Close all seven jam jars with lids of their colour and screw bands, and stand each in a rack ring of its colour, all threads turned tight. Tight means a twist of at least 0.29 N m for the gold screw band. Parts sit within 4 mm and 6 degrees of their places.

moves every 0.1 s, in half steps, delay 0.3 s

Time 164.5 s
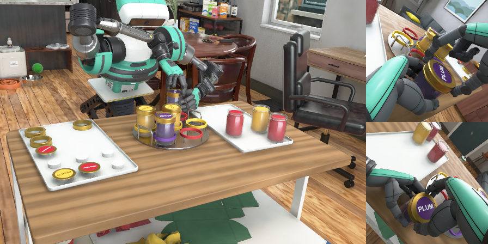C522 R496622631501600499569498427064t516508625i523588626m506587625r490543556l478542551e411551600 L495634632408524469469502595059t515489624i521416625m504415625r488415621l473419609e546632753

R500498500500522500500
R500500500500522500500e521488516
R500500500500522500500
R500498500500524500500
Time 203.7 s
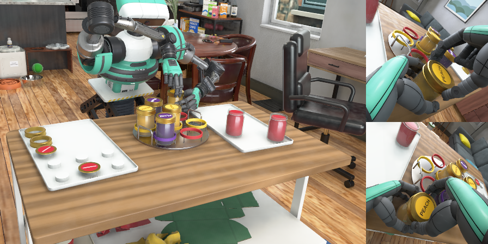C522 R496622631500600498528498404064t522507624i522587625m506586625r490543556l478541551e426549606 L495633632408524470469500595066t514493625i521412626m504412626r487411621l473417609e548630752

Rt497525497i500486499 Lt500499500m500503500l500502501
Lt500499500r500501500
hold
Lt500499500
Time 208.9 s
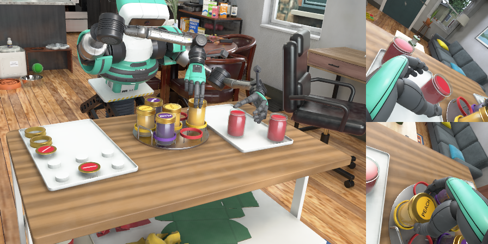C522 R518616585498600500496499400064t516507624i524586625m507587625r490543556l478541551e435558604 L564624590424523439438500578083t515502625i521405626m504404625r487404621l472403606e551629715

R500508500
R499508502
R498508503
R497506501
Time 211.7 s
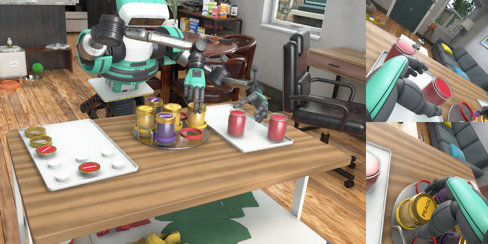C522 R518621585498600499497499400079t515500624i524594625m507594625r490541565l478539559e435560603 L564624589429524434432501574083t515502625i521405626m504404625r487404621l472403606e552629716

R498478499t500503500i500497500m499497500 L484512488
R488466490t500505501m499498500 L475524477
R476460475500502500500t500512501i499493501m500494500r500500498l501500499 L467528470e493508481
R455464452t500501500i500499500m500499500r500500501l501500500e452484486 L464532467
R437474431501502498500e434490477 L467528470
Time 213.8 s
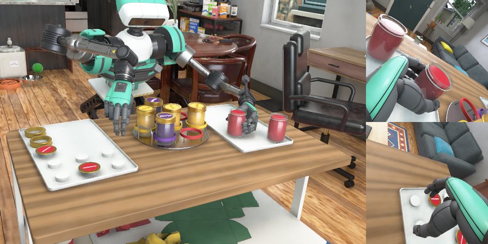C522 R456619519500600500490500401072t515503624i524590625m506591625r490541566l479539560e387570592 L554632580429524434432501574059t516490625i521416625m504415625r487416622l473418610e548632710

R449530446
R468518465498502499500
R487508483
hold
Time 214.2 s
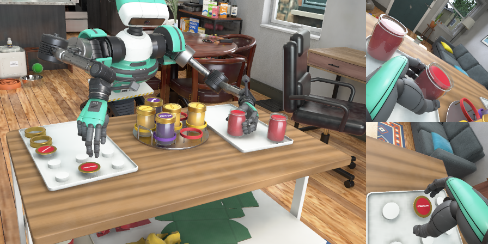C522 R440629502501600500489500401072t515503624i524590625m506591625r490541566l479539560e385577590 L554632580429524434432501574059t516490625i521417626m504416625r488416621l473420610e548632710

R500498500 Lt501459489m501514497
hold
hold
R502506501
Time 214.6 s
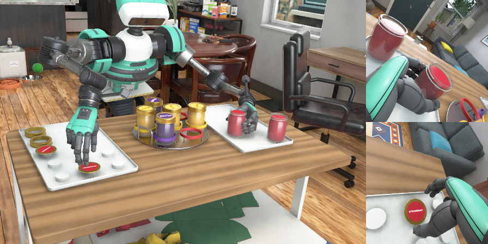C522 R436632497501600500488500401072t515503624i524590625m506591625r490541566l479539560e386579590 L555632580429524434432501574059t516490625i521417626m504416625r488416621l473420610e548632710

R503512499
R503524499
R503530499
R502534501
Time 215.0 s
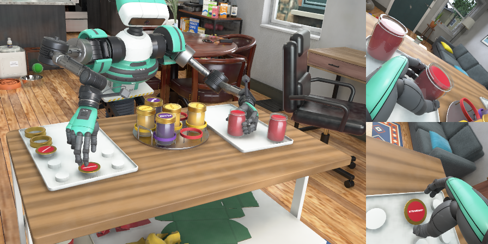C522 R435632497501600500488500401072t515503624i524590625m506591625r490541566l479539560e386579590 L554633580429524434432501574059t515490624i521417626m504416625r488416621l473420610e548632710

R500528500
R499520502
R500510500
hold
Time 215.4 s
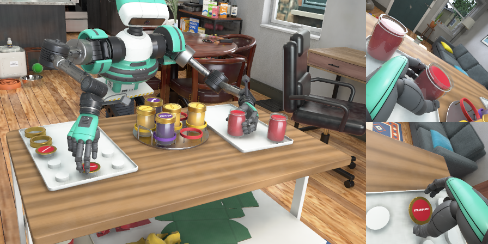C522 R436638497501600500488500401072t515503624i524590625m506591625r490541566l479539560e387581589 L554633580429524434432501574059t515491624i521417626m504416625r488416621l473420610e548632710

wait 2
Rt500505500i500495500m500495500
hold
Ri500495500m500495500
Rt500504500i500495500m500495500
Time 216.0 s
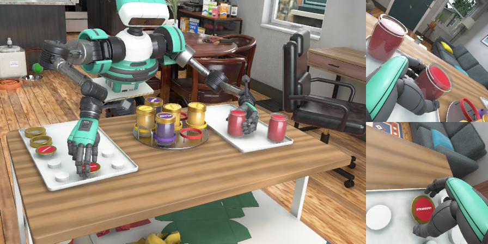C522 R436640497501600499488500401072t515503624i524590625m506591625r490541566l479539560e387582589 L555633580429524434432501574059t515491624i521417626m504416625r488416621l473420610e548632710

Rt500501500i500499500m500499500
Rt500502500i500499500m500499500r500500498l500500499
Ri500499500l500500498
Rr500500498
Rm500499500
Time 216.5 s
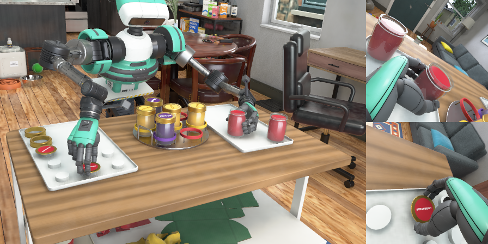C522 R436640497501600499488500401061t515508624i524584625m506585625r490541565l479539559e387582589 L554633580429524434432501574059t515491624i521417626m504416625r488416621l473420610e548632710

Rt500502500r500500499
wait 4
R500500500
hold
hold
hold
R500496500e502492501 L500492500
R501488503 L499482502
R506476516500496500500 L490466508500502500500
R513464532500492500500 L479450518498504499500
R525456558498486499500 L461440535498508499500
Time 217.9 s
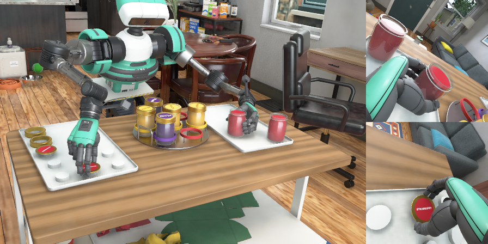C522 R436640497501600499488500401060t515509624i524584625m506585625r490540564l478539558e387582589 L554632580429524434432501574059t515490624i521417626m504416625r488416621l473420610e548632710

R533454578500482500500 L447438549500512500500
R541452595500478500500 L434438560500514500500
R545450600500476500500e459484519 L427440563500516500500e519476555
R546450603500476500500 L422444567498516499500t503459490r499506500e515478555
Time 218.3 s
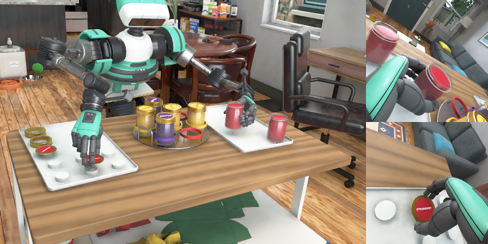C522 R439635503501600499493499400060t515509624i524584625m506585625r490540564l478539558e382579591 L550625584427524436434501575059t514490624i521417626m504416625r488416621l473420610e551629714

R546448603502476501500 L421450568497518501500e511480554
R545450604502474501500 L419468572499518502500
R546450603502474501500 L416480572500518500500
R548456604503476499500 L415494574500518500500
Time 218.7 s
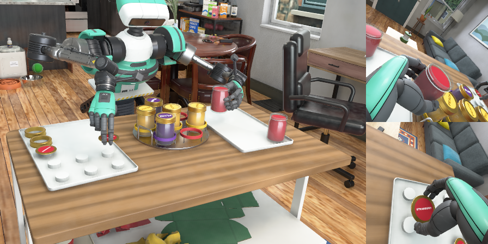C522 R448625522501600498509498400060t515509624i524584625m506585625r490540564l478539558e373577595 L536613596421524444442501582059t514490624i521417626m504416625r487416621l473420610e555625725

R547462606503476499500 L416506572498518499500
R547472608502476501500 L421526568498518499500
R551482610502474501500e509482501 L424542563500518500500
R552492612502474501500e514478500 L430562558500516500500
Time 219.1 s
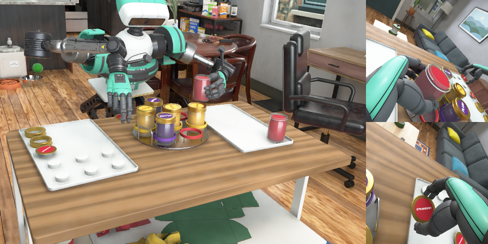C522 R457615543501600498526498403060t515509624i524584625m506585625r490540564l478539558e370575597 L519609611415524453452501588059t514490624i521417626m504416625r486416622l473420610e556622737

R551498610503474499500e520478498 L438572553500516500500
R550500612503476499500e524478496 L452572543500514500500
R550502612501476498500e531474496 L465564530500510500500
R551506613500476500500e542472494 L479552518500506500500t504459490
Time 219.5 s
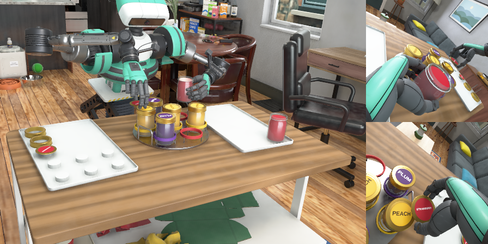C522 R467611565500600498542498409060t515509624i524584625m506585625r490540564l478539558e371572597 L503618625410524463462502593059t514490624i521417626m504416625r486416622l473420610e553623747

R552506612502474501500e549470493 L490540508
R551506610502474501500e554466497 L498524503
R550506612501476498500e559464500 L499512502
R550506612501476498500e565466501
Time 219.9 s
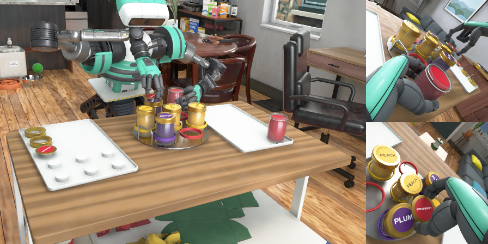C522 R477612587501600498557498418060t515509624i524584625m506585625r490540564l478539558e378567596 L496631632408524469469502595059t514490624i521417626m504416625r486416622l473420610e549628752

R549504609500476500500e573466504 L502504501
R546506603502476501500e574470507
R542504593503478499500e569474511
R531504570503484499500
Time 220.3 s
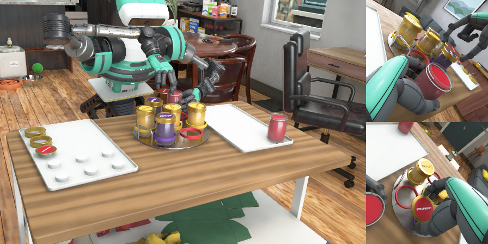C522 R487613610501600498570498429060t515509624i524584625m506585625r490540564l478539558e390559596 L495634632408524469469502595059t516491624i521417626m504416625r487416622l473420609e548629753

R521502544501490498500
R510500518
R503500507500498500500
Lt501459490r501506499l498500500
